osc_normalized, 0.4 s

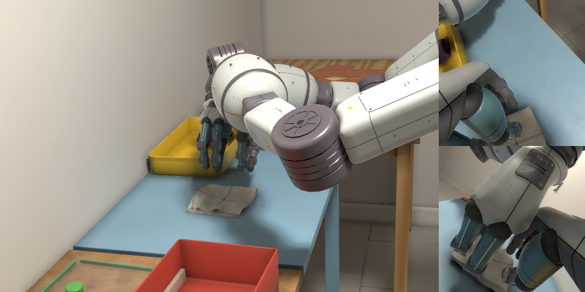R 754 -132 77, 5 42 -91, 11 90 42, 26, tips 22 35 153, 30 81 154, 5 81 154. L 679 -119 80, 4 40 -91, 11 91 41, 27, tips 21 -34 153, 30 -82 154, 6 -82 154. Base. Camera 489 1359 645, 16 -93 -33, -99 -14 -6

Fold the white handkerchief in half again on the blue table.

[0.007, -0.004, -0.013, -0.210, 0.040, -0.084, 0.56, 0.000, 0.000, 0.000, 0.000, 0.000, 0.000, 0.000, 0.000, 0.000, 0.009, 0.012, -0.019, -0.190, 0.035, -0.085, 0.54, 0.000, 0.000, 0.000, 0.000, 0.000, 0.000, 0.000, 0.000, 0.000, 0.000, 0.000, 0.000]
